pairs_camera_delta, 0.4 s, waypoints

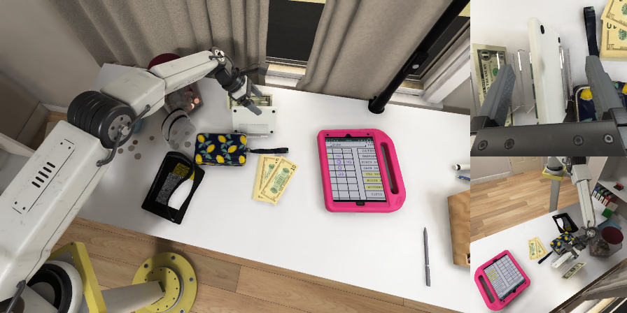R 69 -166 763, 68 43 59, -8 85 -53, 65. Camera 783, -6 -39 -92

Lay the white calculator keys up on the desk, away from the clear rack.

position x=+34 y=+25 z=+34
